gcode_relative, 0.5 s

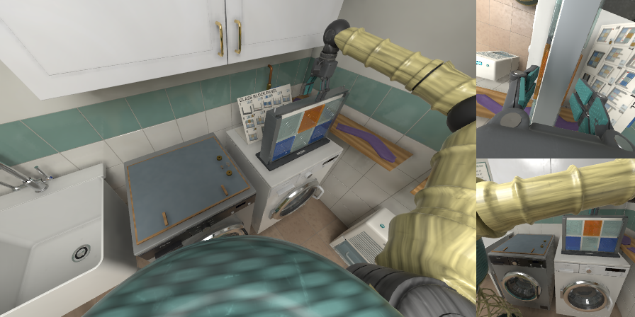R 812 -478 1225, -1 2 -100, 93 37 0, 68. Base. Head -8 48. Camera 128 -12 1589, 66 -9 -75, -14 -99 0

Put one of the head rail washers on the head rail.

G91 G1 X-20.5 Y75.0 Z23.7 A9.7 B9.3 C-5.4 S67.7
